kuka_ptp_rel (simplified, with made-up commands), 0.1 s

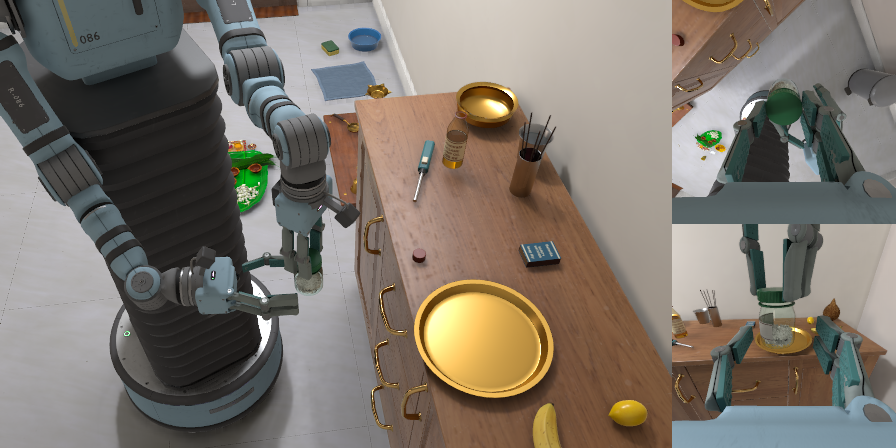R joints 31 -10 43 93 -55 70, 541 77 206, 48 88 0, 88 -48 0, 76. L joints 67 -12 41 -4 -108 -141, 548 109 264, 0 -1 -100, 49 -87 1, 43. Torso joints 465. Camera 1111 -182 1022, -58 35 -74, 52 85 0

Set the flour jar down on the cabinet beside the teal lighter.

R: PTP_REL {A1 -1.72, A2 0.75, A3 3.32, A4 -0.71, A5 -0.65, A6 1.98}
L: PTP_REL {A1 -2.06, A2 1.79, A3 2.56, A4 0.16, A5 -0.43, A6 -1.25}
L: GRIP(33.7)
